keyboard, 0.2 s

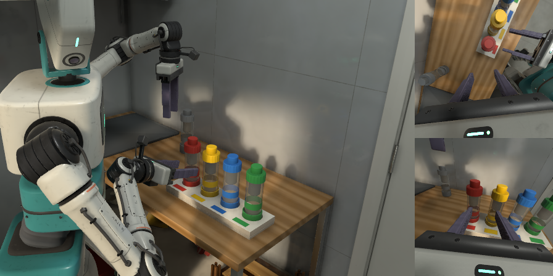R -51 567 1114, 61 31 73, 77 0 -64, 68. L -108 427 1255, 0 100 0, -25 0 -97, 61. Camera 1547, 1 38 92, 100 -4 0

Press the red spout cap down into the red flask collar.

R> d20 r5 s29 e1 L> a6 f11 w4 z18
